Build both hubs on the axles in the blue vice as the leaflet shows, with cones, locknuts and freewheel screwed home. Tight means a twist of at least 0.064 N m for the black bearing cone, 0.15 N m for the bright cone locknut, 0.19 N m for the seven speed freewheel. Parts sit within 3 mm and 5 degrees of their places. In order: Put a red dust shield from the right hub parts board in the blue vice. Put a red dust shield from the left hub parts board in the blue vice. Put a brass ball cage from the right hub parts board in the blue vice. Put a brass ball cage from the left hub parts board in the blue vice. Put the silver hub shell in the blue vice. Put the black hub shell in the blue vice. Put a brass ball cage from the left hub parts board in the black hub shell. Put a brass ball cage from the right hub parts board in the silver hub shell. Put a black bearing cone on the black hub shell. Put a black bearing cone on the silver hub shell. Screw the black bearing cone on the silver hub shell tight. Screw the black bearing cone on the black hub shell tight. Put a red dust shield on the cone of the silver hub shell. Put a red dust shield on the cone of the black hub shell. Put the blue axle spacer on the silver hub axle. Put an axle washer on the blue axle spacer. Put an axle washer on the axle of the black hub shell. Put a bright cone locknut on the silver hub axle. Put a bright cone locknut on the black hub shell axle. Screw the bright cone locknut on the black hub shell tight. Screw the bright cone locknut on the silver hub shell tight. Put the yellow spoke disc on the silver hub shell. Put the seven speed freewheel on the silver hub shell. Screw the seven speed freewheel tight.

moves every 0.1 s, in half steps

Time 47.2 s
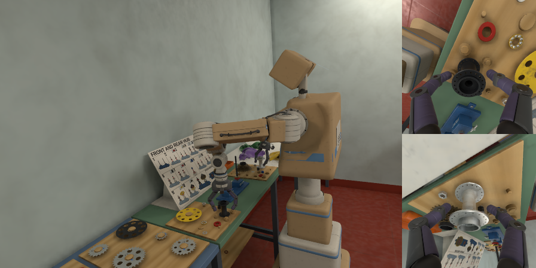C512 R591643659461590480545500411070t500457645i500543645e665550664 L517644517500600500400500502067t500542642i500458643e506546473

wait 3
R503496498 L502498499
Rt500503496i500494492 Lt500497497i500506492
Rt500508492i500488486 L502498499t500491492i500512488
R502498499t500511486i500489487 Lt500489489i500512490
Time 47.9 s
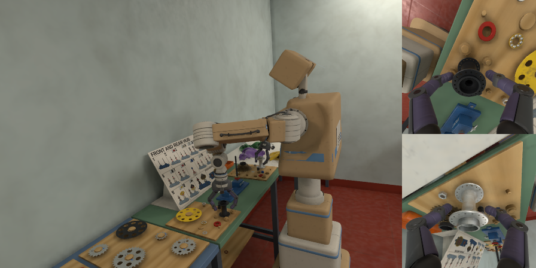C512 R591643659461590480545500411058t500461641i500535638e665550664 L517644517500600500400500502055t500537639i500466636e506546473

Rt500510489i500490493 Lt500491491i500510495
Rt500506494i500492498 Li500508498
R501496497t500503498
Rt500503499 Lt500497500
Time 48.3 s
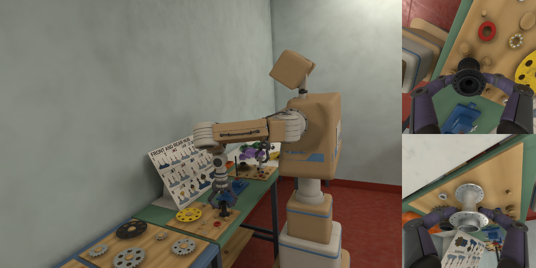C512 R592643660461590480545500411037t500471630i500525631e665550664 L517644517500600500400500502035t500528630i500476631e506546473

Rt500502501i500499500 Lt500494500
Rt500501499i500491498 Lt500499499i500508499
Rt500505500i500495500 Lt500499498i500512497
Ri500495500 Lt500496500i500505500
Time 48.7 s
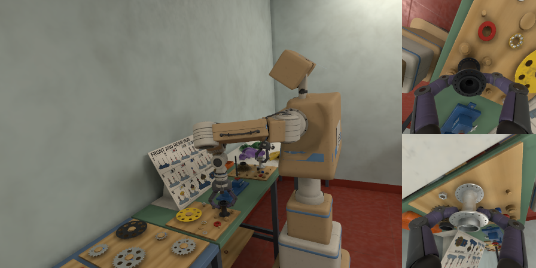C512 R592643660461590480545500411028t500474630i500519630e665550664 L517644517500600500400500502026t500525629i500483630e506546473

Rt500505500i500501500 Li500497501
Rt500503500 Lt500500501i500500501
Rt500503500 Lt500498499i500508497
Rt500504500 Lt500494497i500514494
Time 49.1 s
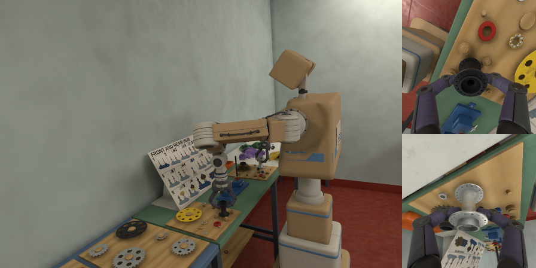C512 R591643660461590480545500411024t500479630i500520630e665550664 L517644517500600500400500502022t500523630i500485630e506546473

Rt500500499i500499500 Lt500492496i500513493
Rt500502498i500494498 Lt500490496i500514494
Rt500506497i500488495
Rt500508496i500487493
